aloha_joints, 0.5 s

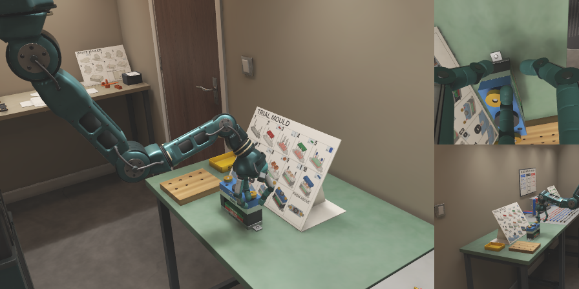R joints 7 23 85 -23 -75 -145, 554 -102 122, 0 0 -100, -74 68 0, 37, tips 0 -28 152, 24 14 152, -21 12 151. Torso joints 831. Base. Camera 17 -977 746, 41 82 -39, 88 -47 -7
[0.126, 0.403, 1.483, -0.395, -1.309, -2.537, 0.25, 0.000, -0.028, 0.152, 0.024, 0.014, 0.152, -0.021, 0.012, 0.151, 0.831, 0.000, 0.000, 0.000]

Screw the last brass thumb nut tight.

[0.081, 0.499, 1.318, -0.426, -1.264, -2.472, 0.27, 0.000, -0.027, 0.152, 0.024, 0.014, 0.152, -0.025, 0.015, 0.153, 0.831, 0.000, 0.000, 0.001]
